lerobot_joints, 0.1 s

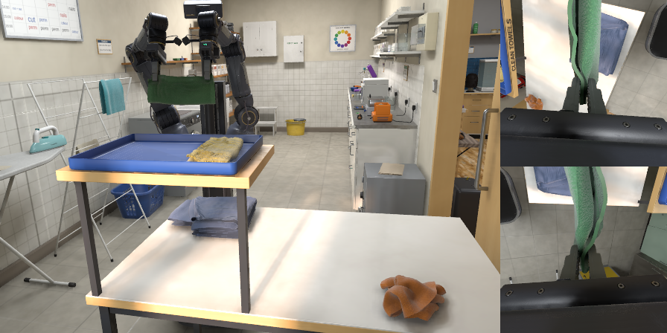R joints -19 19 23 65 -35 93 -56, 482 -102 1345, 34 0 -94, 94 0 34, 12. L joints -74 30 -69 65 6 86 -81, 482 99 1346, 34 -1 -94, -94 0 -34, 10. Torso joints 589. Base. Camera 2015 386 1415, -96 -9 -27, -8 100 -3
{"right_j1.pos": -19.2, "right_j2.pos": 19.4, "right_j3.pos": 22.6, "right_j4.pos": 65.0, "right_j5.pos": -35.3, "right_j6.pos": 93.0, "right_j7.pos": -56.5, "right_grip.pos": 11, "left_j1.pos": -73.5, "left_j2.pos": 30.2, "left_j3.pos": -68.6, "left_j4.pos": 64.6, "left_j5.pos": 5.6, "left_j6.pos": 86.2, "left_j7.pos": -81.1, "left_grip.pos": 9, "t1.pos": 588.8, "forward.pos": 0.0, "left.pos": 0.0, "turn_left.pos": 0.0}

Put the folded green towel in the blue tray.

{"right_j1.pos": -19.2, "right_j2.pos": 19.4, "right_j3.pos": 22.6, "right_j4.pos": 65.0, "right_j5.pos": -35.3, "right_j6.pos": 92.9, "right_j7.pos": -56.6, "right_grip.pos": 8, "left_j1.pos": -73.3, "left_j2.pos": 30.3, "left_j3.pos": -68.5, "left_j4.pos": 64.4, "left_j5.pos": 5.6, "left_j6.pos": 86.3, "left_j7.pos": -81.0, "left_grip.pos": 7, "t1.pos": 588.8, "forward.pos": 1.2, "left.pos": -36.1, "turn_left.pos": 4.7}
